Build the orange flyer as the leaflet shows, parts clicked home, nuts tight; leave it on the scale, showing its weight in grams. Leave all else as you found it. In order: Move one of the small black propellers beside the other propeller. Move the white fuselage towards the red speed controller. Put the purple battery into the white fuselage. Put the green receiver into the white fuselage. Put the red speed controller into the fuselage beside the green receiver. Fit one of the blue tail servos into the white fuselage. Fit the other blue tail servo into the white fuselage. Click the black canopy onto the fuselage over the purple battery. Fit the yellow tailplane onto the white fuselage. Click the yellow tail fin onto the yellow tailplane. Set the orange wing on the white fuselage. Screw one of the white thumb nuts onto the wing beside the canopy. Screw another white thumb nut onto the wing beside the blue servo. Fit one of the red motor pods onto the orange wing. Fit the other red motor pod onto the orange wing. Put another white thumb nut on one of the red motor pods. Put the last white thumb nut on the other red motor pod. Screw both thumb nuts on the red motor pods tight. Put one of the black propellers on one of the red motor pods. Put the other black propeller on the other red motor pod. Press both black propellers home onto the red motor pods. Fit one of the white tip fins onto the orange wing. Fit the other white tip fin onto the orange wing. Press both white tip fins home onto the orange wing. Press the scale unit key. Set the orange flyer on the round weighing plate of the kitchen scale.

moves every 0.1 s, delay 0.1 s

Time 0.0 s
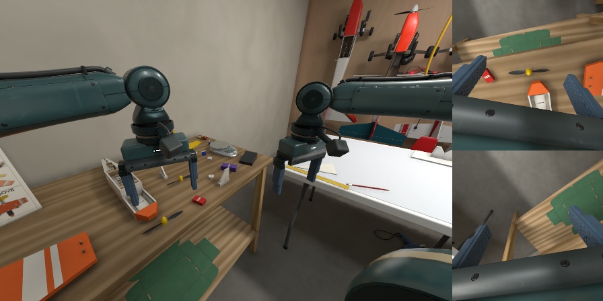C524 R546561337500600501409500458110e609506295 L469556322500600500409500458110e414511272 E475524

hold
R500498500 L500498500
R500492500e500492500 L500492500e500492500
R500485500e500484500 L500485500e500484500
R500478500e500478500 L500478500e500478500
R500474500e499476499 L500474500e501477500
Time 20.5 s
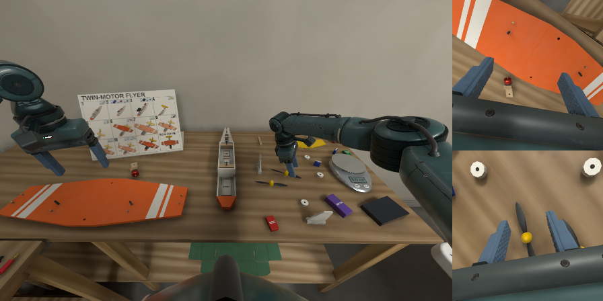C537 R573613363536591481449502414052e583540312 L411572328499600502404500471088e372531262 E500538

R533495457509523512500 L545511527504504501500e519489536
R533495458510523512500 L545511528504504500500e521492536
R533494459511523511500 L545512527503504500500e524496537
R532494461512523510500 L545511527503504501500e527495536
R529496465511521509500 L545511527504504501500
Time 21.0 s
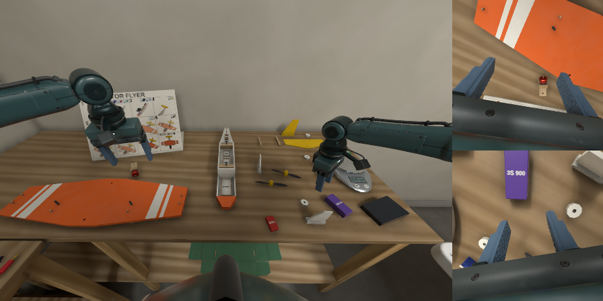C537 R588609344512599488421502438052e618533288 L432577341498600507402500478088e382527282 E500538

R525498471509518507500 L545511527504504501500
R516504483505511504500 L545511528504504500500
R507511492502505502500 L544511528504505500500
R502510498 L544511528504505500500
L545511527504504500500e539503525
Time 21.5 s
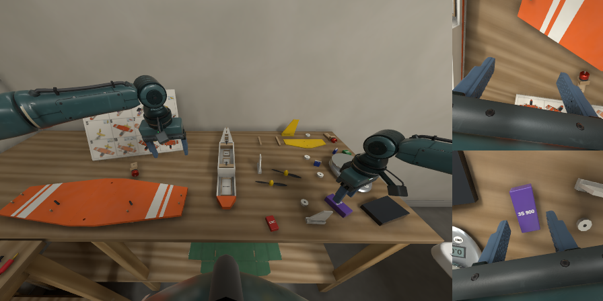C537 R599610331500600500408500461052e632536266 L458583357498599514401499486088e400527299 E500538

L546510527504504500500e542503523
L545511527504504500500e543504520
L544511528504504500500e544507517
L544511528504504500500e547509515
L545511527504504500500e551510513
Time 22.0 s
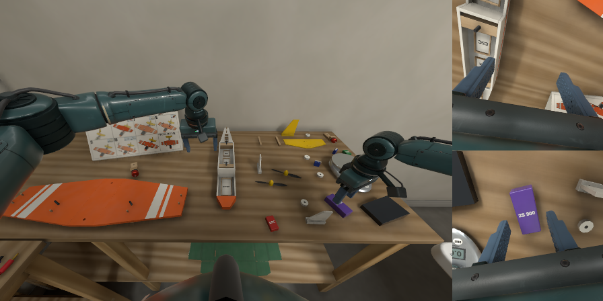C537 R599611331500600500408500461052e632536266 L481589371498598520400500493088e422529311 E500538

L544510527504504500500e551510508
L539510524504504500500
L533510521503504500500
L520512513
L508513506
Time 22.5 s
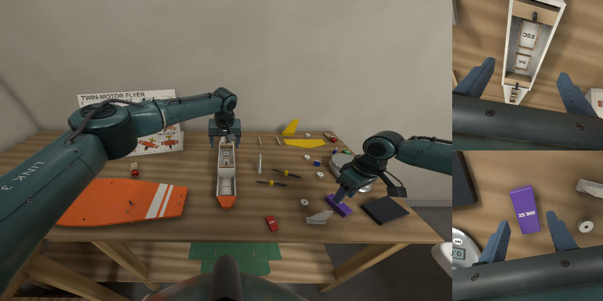C537 R599611332500600500408500461052e632536266 L500594382500597525400500500088e448535315 E500538

L500509502501500500500
L499504501
hold
L500500500
L500501500
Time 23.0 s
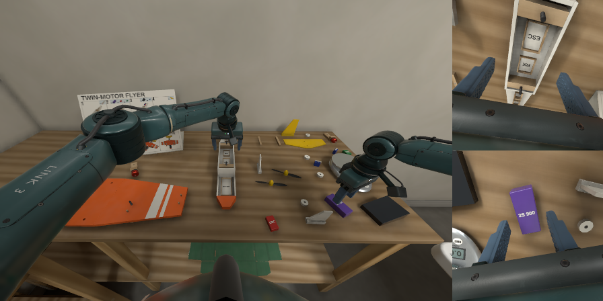C537 R599611332500600500408500461052e632536266 L502598384500597526400500500088e452538315 E500538

L499508499
R500501500 L498516498500499500500
R500507500 L498524499
R500514501 L499527500
R501517501 L500528500
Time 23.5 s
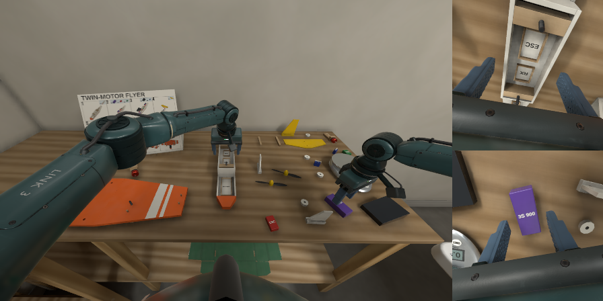C537 R599612332500600500408500461052e632537267 L502605384499597526400500500088e451541315 E500538

R501517501 L500524500
R500514500 L500518500e502507498
R500511500 L500513499e503504500
L500506500
L500503500
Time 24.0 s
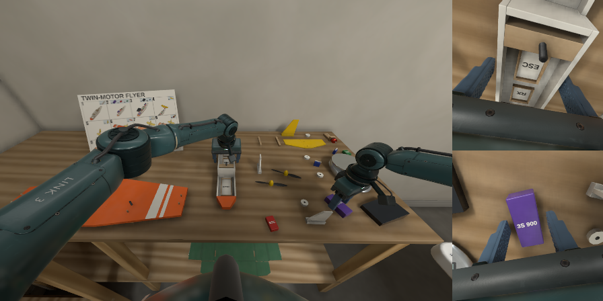C537 R599620332500600500408500461052e631539269 L502616383500597526400500500088e453547315 E500538

hold
R500500500500500500478 L500500500500500500474
hold
hold
hold
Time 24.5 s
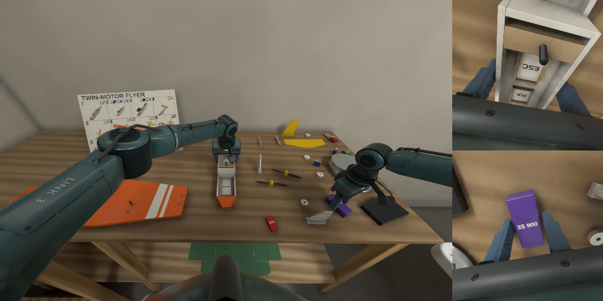C537 R599620332500600500408500461037e631539269 L502616383500597526400500500071e453547314 E500538

hold
hold
hold
hold
R499489500 L499491497
R498478499500498500500 L497483493500502500500
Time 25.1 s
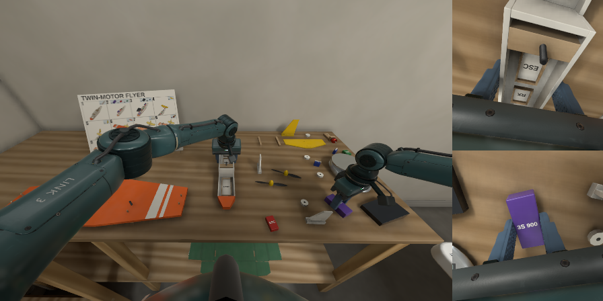C537 R599620332500600500408500461033e631539269 L502616383499597526400500500063e453547314 E500538

R496476498500495500500 L495484487500503499500
R497487499499495500500 L497494489
L499500496500501500500
hold
hold
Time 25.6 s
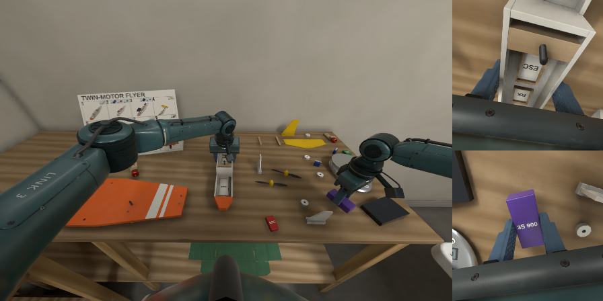C538 R598613331500600499410500456033e631537267 L500611379501597526400500503063e446544315 E500538

R499489499 L497495492500502500500
R498479499500498500500 L494492482500504500500
R494472498500491500500 L490493468500507500500
R488472497500482500500 L486498455500510500500
R483473495500475500500e500497500 L483501448500512500500e455490492
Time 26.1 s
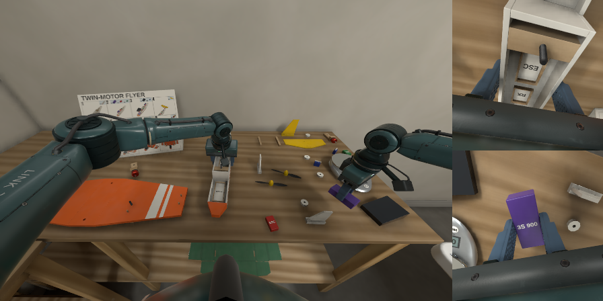C537 R596604331500600499414500449033e632536266 L498609370503596526401500510063e438541315 E500538

R480475494500471500500e498492503 L483502447499512500500e460491491
R479476493500469500500 L485502451499511500500e466493490
R479476493500469500500 L487503458499509500500
R479476493500469500500 L491507471499506500500
R479476494500469500500 L495509484500504500500
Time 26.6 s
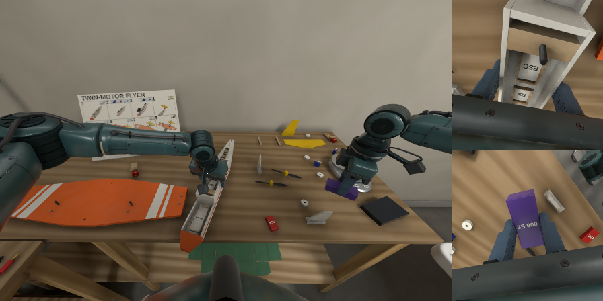C537 R586591328500600500452500412033e631532268 L490610346508596525404500529063e418538310 E500538

R479476494499469500500 L498507494
R479477494499470500500 L500503498
R479477494500471500500
R481478494500472501500e495488506
R484482495500476500500
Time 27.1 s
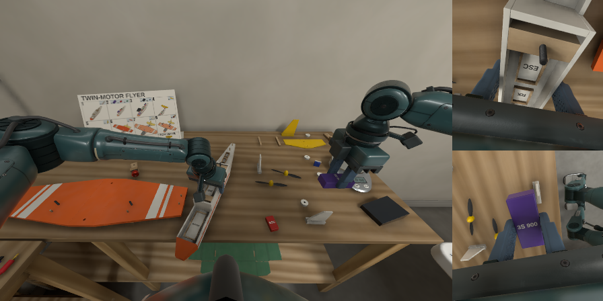C537 R575579324501600500505500400033e628528272 L489612343508596525405500531063e415539309 E500538

R488486496500482500500 L500500500
R491491497499488500500
R495494498500492501500
R498497499
R500499500500499500500
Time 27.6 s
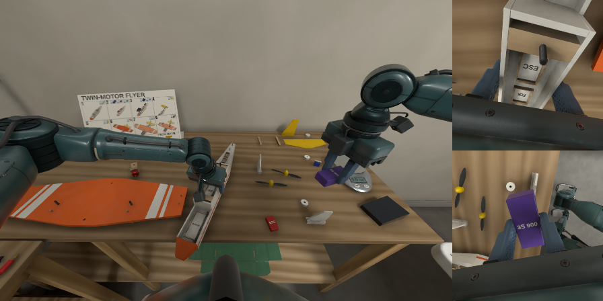C537 R570573323500600500531500405033e627525274 L489612343508596525405500531063e415539309 E500538

hold
hold
L499504500
L499508499
L499510499
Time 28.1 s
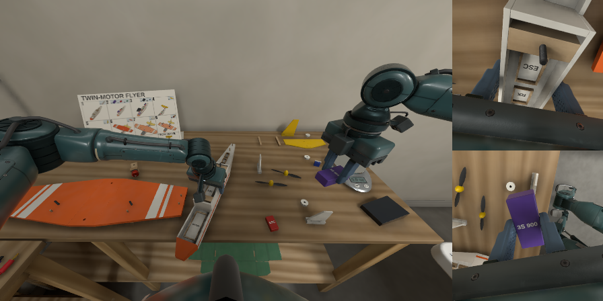C537 R570573323500600500531500405033e626525274 L489613343508597525405500531063e415539309 E500538

L500508500500500500522
hold
hold
hold
hold
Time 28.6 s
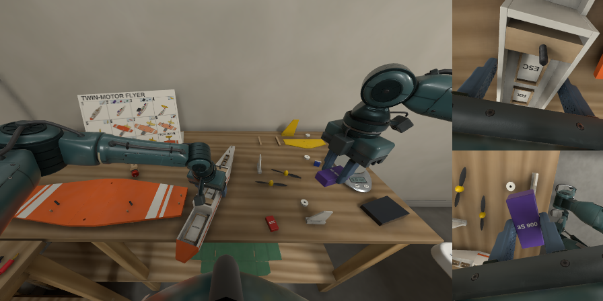C537 R570573323500600500531500405033e626525274 L489616343508597525405500531085e416541309 E500538

hold
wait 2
R499489500 L500491500
R495479499500499500500 L500481500
R480479497500494500500 L500467500e497480498
R463487495500489500500 L499458500
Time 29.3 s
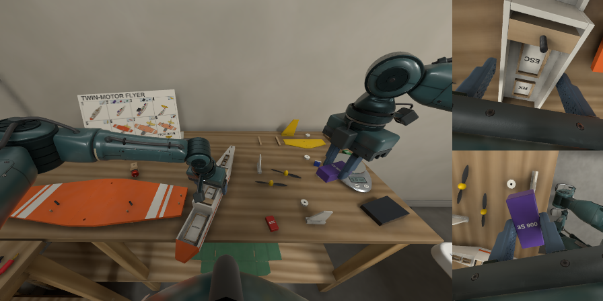C537 R568568323500600500532500405033e626523275 L489611343508597525405500531085e415539309 E500538

R452494494500486499500e476483528 L499451500
R447498494500485500500 L497449500
R446500494500484500500 L490449498499499500500
R446501494500484500500 L481454496499496500500
R446500494500484500500e461488529 L467465493497486500500
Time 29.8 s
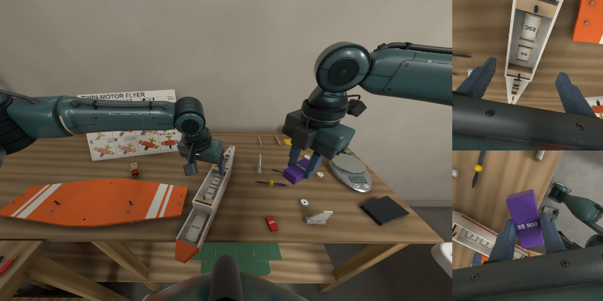C537 R542565320501600500556500417033e613516289 L486585342508597524405500530085e412527306 E500538

R446500493500484501500e459488526 L455478490495477500500e472487480
R447499493500484500500e457490524 L449490489495474500500
R446500494500484500500e454494523 L447497489495475500500
R446500494500484500500e452495520 L446500488495476501500
R446500494500484501500e451495516 L446500488495476500500
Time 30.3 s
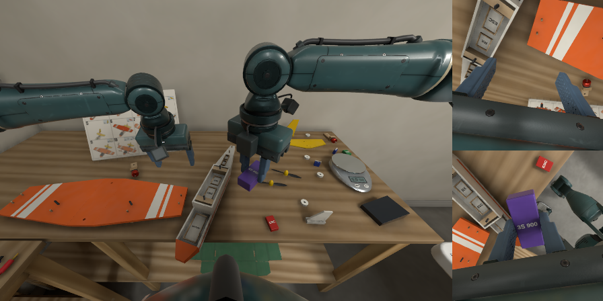C537 R514565316501600500578500437033e590511303 L462577337500598519400502491085e397522295 E500538

R446500493500484501500 L446500488495476500500
R447503494500484500500 L446501488495476499500
R451510495500483500500 L447501488495477498500
R457517495500484500500 L447500488496477498500
R468525496500489501500e469511504 L448499488497476498500
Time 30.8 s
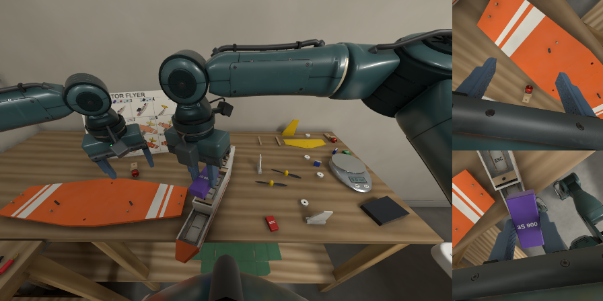C537 R489567313500600500592499460033e564511310 L437577331496599510411501453085e381526279 E500538

R479530498 L448500488497476498500
R489535500 L450500489496478497500
R495537500 L454500490496480497500
R499538500 L462500492497483498500
R500537500e496516504 L471500493498486499500
